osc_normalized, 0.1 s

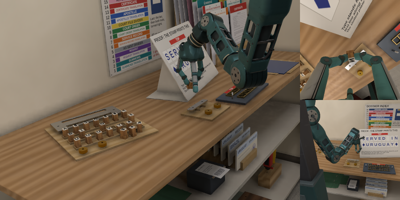R 468 -196 100, 11 -2 -99, -98 -18 -10, 80, tips 0 -12 151, 17 10 151, -98 57 135. Base. Camera -237 947 519, 59 -74 -34, -80 -60 -8

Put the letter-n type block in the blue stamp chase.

[-0.105, -0.128, -0.001, 0.026, 0.066, -0.220, 0.12, 0.000, 0.000, 0.000, 0.000, 0.000, 0.000, 0.000, 0.000, 0.000, 0.000, 0.000, 0.000]
